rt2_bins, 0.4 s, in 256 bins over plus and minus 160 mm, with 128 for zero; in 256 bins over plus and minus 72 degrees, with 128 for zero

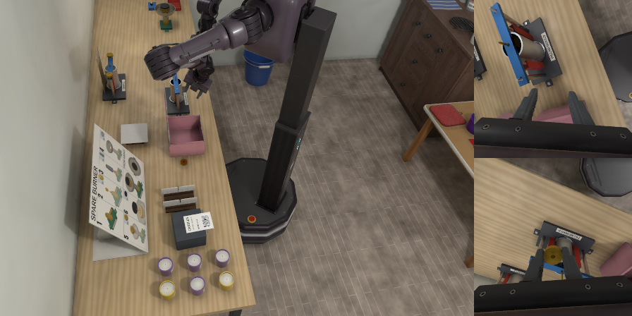R 423 -10 989, 23 16 -96, -89 44 -14, 28. L 332 150 963, 36 -11 -93, -92 -19 -34, 50. Base. Camera -377 1257 2105, 24 -59 -77, -88 -47 9

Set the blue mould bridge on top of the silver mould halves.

0 187 143 126 113 146 169 212 127 128 128 128 128 128 140 128 128 128
